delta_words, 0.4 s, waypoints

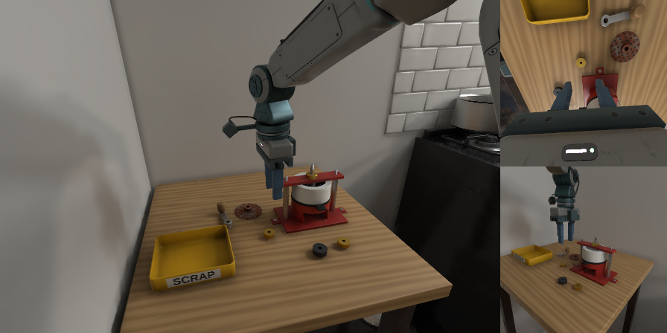R 43 280 507, 2 100 0, -22 0 98, 42. Camera 407, -1 41 91, 100 4 0

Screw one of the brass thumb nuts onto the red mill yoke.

R left 13 down 110 near 9 ccw 1 tipleft 1
